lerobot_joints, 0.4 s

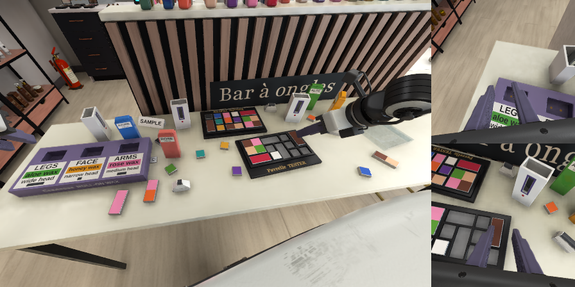R joints 8 129 -37 132 -110 20 56, 398 -446 55, 54 -3 -84, -7 -100 0, 37. L joints 102 64 -99 107 -117 69 60, 591 352 117, 60 12 -79, 20 -98 0, 35. Torso joints 263. Base. Camera 143 -28 430, 62 -24 -74, -35 -94 0
{"right_j1.pos": 7.7, "right_j2.pos": 129.0, "right_j3.pos": -37.4, "right_j4.pos": 131.8, "right_j5.pos": -109.8, "right_j6.pos": 19.7, "right_j7.pos": 55.6, "right_grip.pos": 29, "left_j1.pos": 102.0, "left_j2.pos": 63.7, "left_j3.pos": -98.7, "left_j4.pos": 106.9, "left_j5.pos": -116.7, "left_j6.pos": 69.4, "left_j7.pos": 60.1, "left_grip.pos": 27, "t1.pos": 262.9, "forward.pos": 0.0, "left.pos": 0.0, "turn_left.pos": 0.0}

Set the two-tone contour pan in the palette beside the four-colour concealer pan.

{"right_j1.pos": 17.0, "right_j2.pos": 132.1, "right_j3.pos": -49.0, "right_j4.pos": 127.5, "right_j5.pos": -74.2, "right_j6.pos": 17.2, "right_j7.pos": 10.8, "right_grip.pos": 32, "left_j1.pos": 101.9, "left_j2.pos": 63.7, "left_j3.pos": -98.7, "left_j4.pos": 106.9, "left_j5.pos": -116.6, "left_j6.pos": 69.3, "left_j7.pos": 60.0, "left_grip.pos": 27, "t1.pos": 263.2, "forward.pos": -0.2, "left.pos": 0.0, "turn_left.pos": 0.0}
